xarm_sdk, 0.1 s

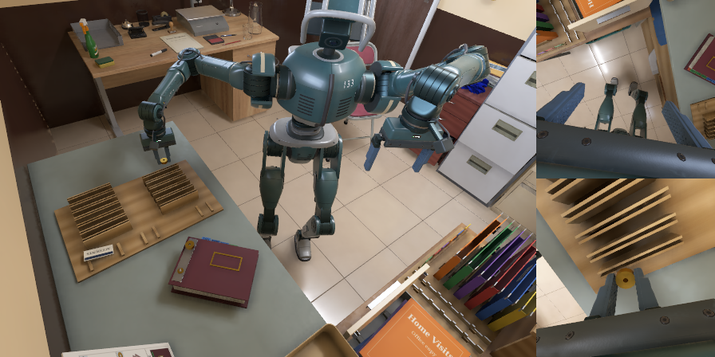R 154 -566 92, 3 4 -100, 38 -93 -2, 25. L 491 86 420, 0 0 -100, 0 -100 0, 110. Base. Camera 986 -265 889, -68 8 -73, 4 100 8
right.set_servo_cartesian([153.8, -565.5, 92.4, -178.6, -2.2, 22.0])
right.set_gripper_position(193)
left.set_servo_cartesian([491.2, 86.4, 420.2, 180.0, 0.0, 0.0])
left.set_gripper_position(850)
base.move(0.0, 0.0, 0.0)

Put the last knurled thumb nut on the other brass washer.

right.set_servo_cartesian([213.5, -549.8, 96.4, -177.4, -4.6, 23.4])
right.set_gripper_position(2)
left.set_servo_cartesian([491.6, 86.2, 420.1, 180.0, 0.0, 0.0])
base.move(0.1, 0.0, 0.0)
